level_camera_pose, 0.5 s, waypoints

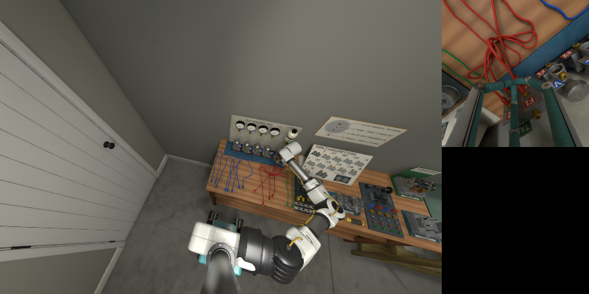R 460 1082 510, 5 98 18, -12 -17 98, 0, tips 0 -7 200, 8 -1 201, -4 -1 199. Base. Camera 1183, 0 86 51, 100 1 0
R615770378505598518488483598000t500500500i500500500m500500500 B500500500

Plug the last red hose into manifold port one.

R616769383505598520489481597049t500532486i462484479m533484481
